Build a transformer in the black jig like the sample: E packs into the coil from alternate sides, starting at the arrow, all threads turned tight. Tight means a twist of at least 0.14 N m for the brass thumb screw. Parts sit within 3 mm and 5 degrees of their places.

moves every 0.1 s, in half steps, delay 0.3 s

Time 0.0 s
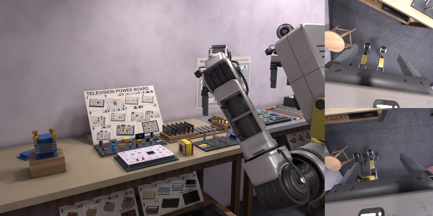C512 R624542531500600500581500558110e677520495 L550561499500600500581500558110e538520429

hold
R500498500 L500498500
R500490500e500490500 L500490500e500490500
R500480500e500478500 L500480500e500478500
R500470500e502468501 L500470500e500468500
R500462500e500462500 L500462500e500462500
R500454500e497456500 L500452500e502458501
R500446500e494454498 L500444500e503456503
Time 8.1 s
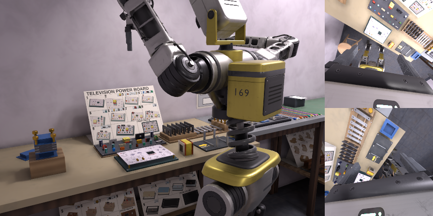C512 R578548595500600500593500462110e642501562 L478502542500600500570500571110e478462471

R560610515500560500500
R558610514500556500500
R547598509500544500500
R532582508500530500500
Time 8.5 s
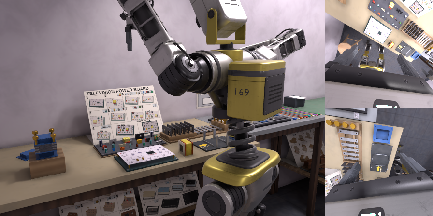C512 R590570598500600500570500429110e645494556 L478502542500600500570500571110e478461471

R516564505501516498500
R504552501501506498500
R501532498
R500512500500500500500
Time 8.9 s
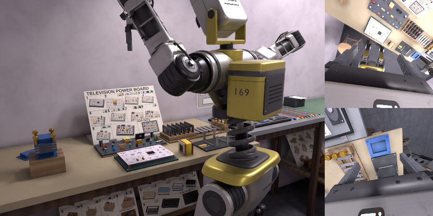C512 R600591601499600500543500410110e644497559 L478502542500600500570500571110e478461471

hold
hold
R500518500500496500500
R503540500500494500500
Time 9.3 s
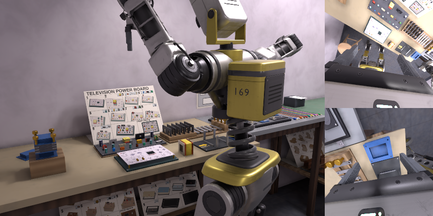C512 R601598601500600500540500408110e643500561 L478502542500600500570500571110e478461471

R503554500500494500500
R503558500500494500500
R501554498
R501548498500498500500
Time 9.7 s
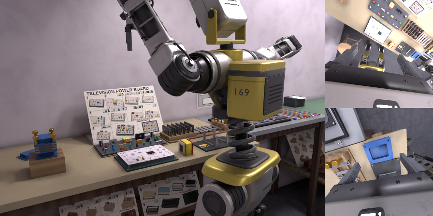C512 R601602601500600500542500409110e643502563 L478502542500600500570500571110e478461471

R500540500500498500500
R500534500
R500520500
hold
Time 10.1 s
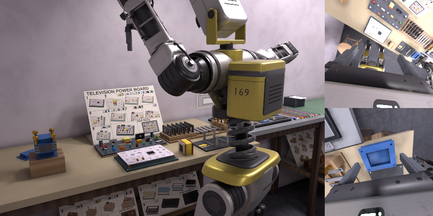C512 R601613601500600500545500411110e641509566 L478502542500600500570500571110e478461471

hold
R500498500500500500476
hold
hold
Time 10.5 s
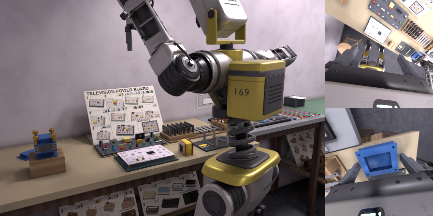C512 R601618601500600500545500411110e641513567 L478502542500600500570500571110e478461471

hold
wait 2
R500476500
R500448500
R499414502
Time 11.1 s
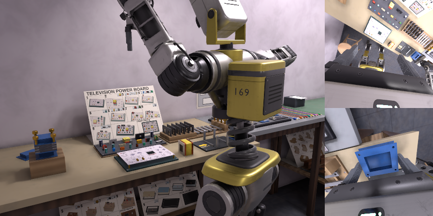C512 R601618601500600500545500411095e641513567 L478502542500600500570500571110e478462471

R496392499
R480386489
R462398477e509460469
R435426463e506490487
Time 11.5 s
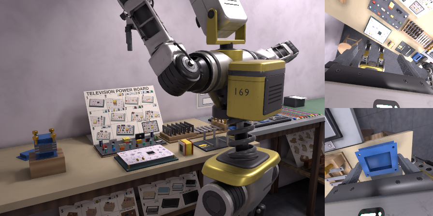C512 R601608601500600500545500411095e642506565 L478502542500600500570500571110e478462471

R412454452
R400480445
R399496444
R409510450
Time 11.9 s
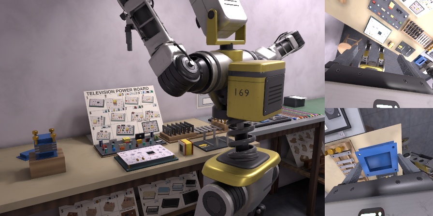C512 R594587596500600500545500411095e644497559 L478502542500600500570500571110e478462471

R426520461
R452536474
R474548484
R488550493
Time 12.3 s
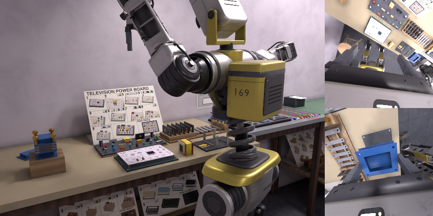C512 R574586584500600500545500411095e640510567 L478502542500600500570500571110e478462471

R497544497
R500526500
hold
R500500500
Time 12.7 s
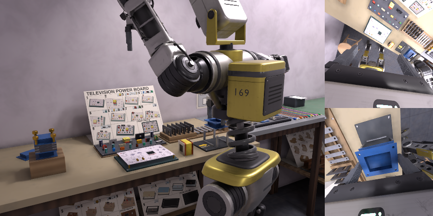C512 R567595580500600500545500411095e636524571 L478502542500600500570500571110e478462471

hold
R500500500
R500510500
R501522498
R501528498
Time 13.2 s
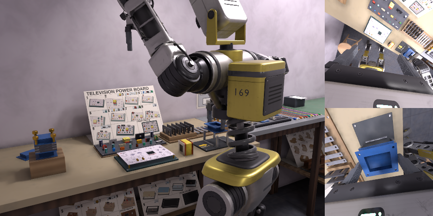C512 R567599580500600500545500411095e636525571 L478502542500600500570500571110e478462471

R500530500
R498540499
R498550499
R500542500
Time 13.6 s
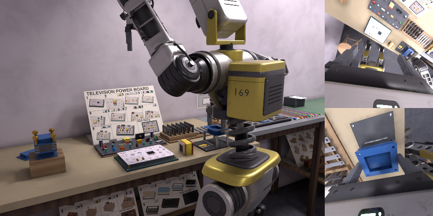C512 R567604580500600500545500411095e635527572 L478502542500600500570500571110e478462471

R500530500
R500522500
R500518500
R500510500
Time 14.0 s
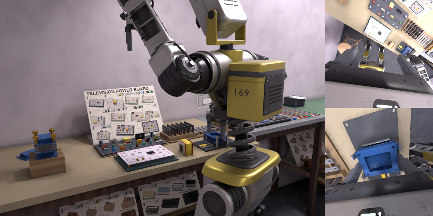C512 R567613580500600500545500411095e634533572 L478502542500600500570500571110e478462471

hold
hold
R500498500
hold
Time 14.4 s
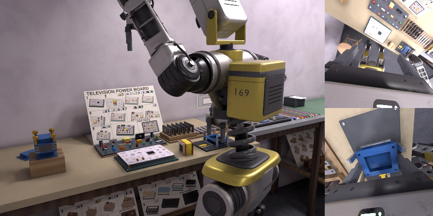C512 R567616580500600500545500411095e633535572 L478502542500600500570500571110e478462471

hold
hold
R500500500500500500515
hold
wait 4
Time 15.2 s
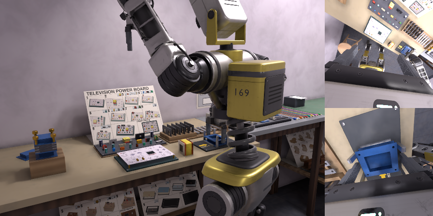C512 R566616580500600500545500411110e633535572 L478502542500600500570500571110e478462471

R500472500
R500440497
R494408495
R482392488
R450406467
R420438446500502500500
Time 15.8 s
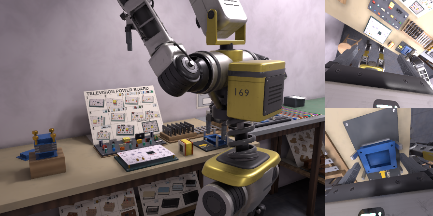C512 R567610580500600500545500411110e634531572 L478502542500600500570500571110e478462471

R400470432
R393488429500502500482e374612529
R390498426500502500500e358574529
R391502428500504500500e362530530
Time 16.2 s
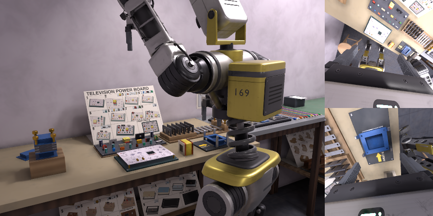C512 R557592573500600500545500411110e629535574 L478502542500600500570500571110e478462471

R407512437e383506524
R429524451e413500512
R461538471e453504501
R486544489
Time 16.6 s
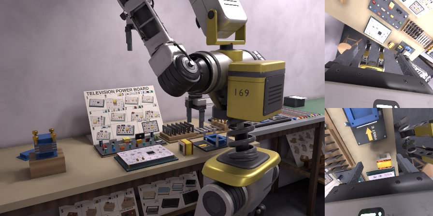C512 R535590558500600500543500410092e601552580 L478502542500600500570500571110e478462471

R498530499
hold
hold
R500500500
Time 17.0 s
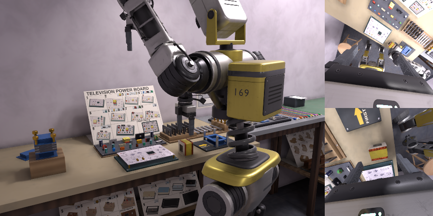C512 R525597550500600500543500410092e590553581 L478502542500600500570500571110e478462471

R500504500
R502520501500504500500
R504538501500506500500
R504546501500506500500
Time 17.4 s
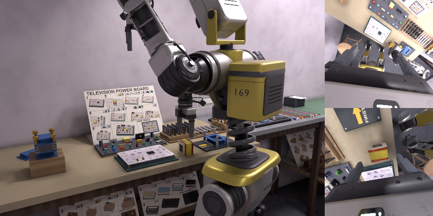C512 R525599550500600500543500410092e590553580 L478502542500600500570500571110e478462471

R502546501
R499542502
R500536500501500498500
R500522500
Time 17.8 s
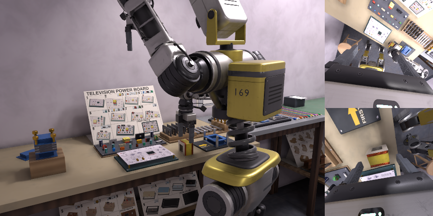C512 R526606551500600500539500408092e592555579 L478502542500600500570500571110e478462471

hold
hold
R501500498499500502460
hold
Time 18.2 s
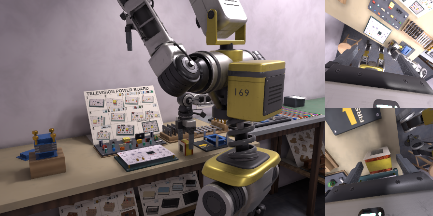C512 R526612551500600501539500408092e592558578 L478502542500600500570500571110e478462471

R500500500500500500500
hold
hold
hold
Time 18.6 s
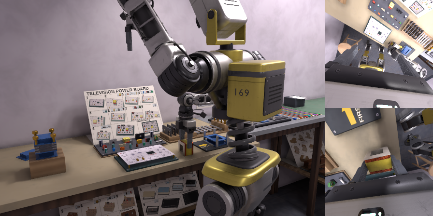C512 R526613551500600500539500408062e593558578 L478502542500600500570500571110e478462471

R500472500
R502440501
R503402505
R516384513
R546396532500498500500
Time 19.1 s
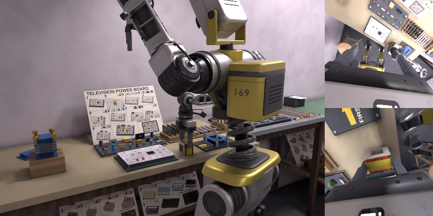C512 R526611551500600500539500408062e592557578 L478502542500600500570500571110e478462471

R577426552500496500500
R598458566500496500500
R604480571500496500500
R607494571500494500500
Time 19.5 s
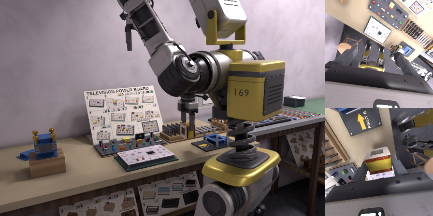C512 R530590554500600500540500408062e595548582 L478502542500600500570500571110e478462471

R604498569
R590510560501496498500
R571526549
R545546531501498498500
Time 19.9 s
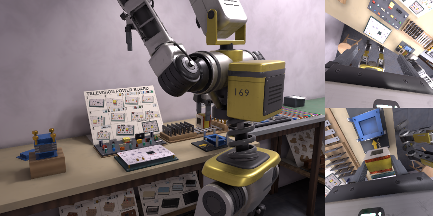C512 R551585569499600499543500410062e623533579 L478502542500600500570500571110e478462471

R521556515
R505556504
R500548500
R500528497
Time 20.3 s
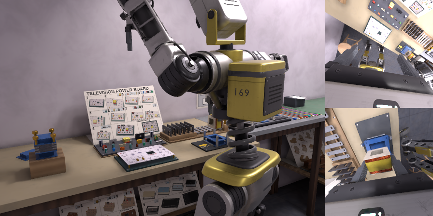C512 R566591580500600500545500411062e636521571 L478502542500600500570500571110e478462471

hold
hold
R500496500
hold
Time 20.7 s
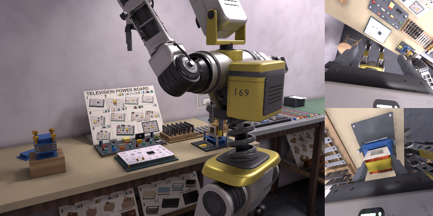C512 R567602580500600500545500411062e635525572 L478502542500600500570500571110e478462471

R500502500
R500506500
R500508500
R499508502
R500508500
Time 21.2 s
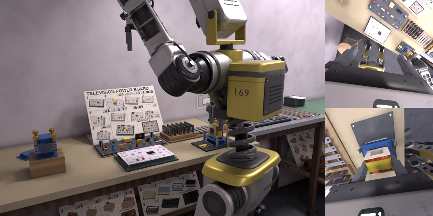C512 R567602580500600500545500411062e635525572 L478502542500600500570500571110e478462471

R500508500
R500508500
R500508500
R500508500
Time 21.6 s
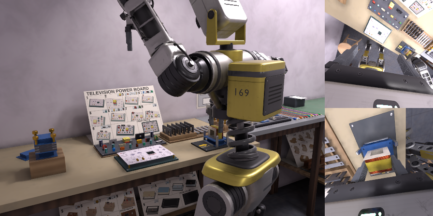C512 R567605580500600500545500411062e634526572 L478502542500600500570500571110e478462471

R498506499
hold
hold
R500498500
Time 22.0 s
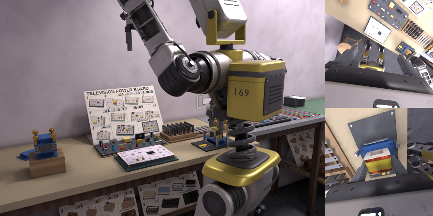C512 R567607581500600500545500411062e634527573 L478502542500600500570500571110e478462471

hold
R500502500500500500522
hold
hold
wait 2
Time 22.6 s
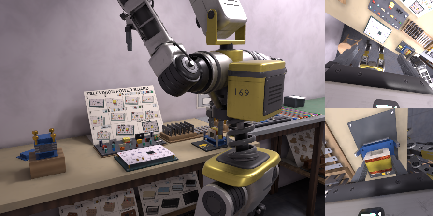C512 R567607581500600500545500411074e634527573 L478502542500600500570500571110e478462471

hold
R500474500
R496448505499500502500
R481432526494500513500
R460438553487500526500
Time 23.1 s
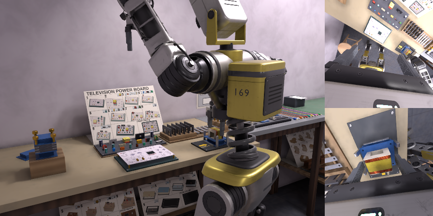C512 R567606580500600500545500411084e634527573 L478502542500600500570500571110e478462471

R440462578481500539500
R427488593478500546526
R424500601477500551500
R422500599477500551500
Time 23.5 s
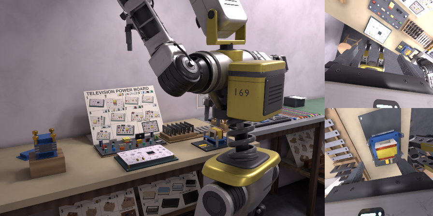C512 R561594588488599494545500411084e635523572 L478502542500600500570500571110e478462471

R427502593478500546500e432558530
R438506583482500542500
R458520556489500527500
R480534525494500513500
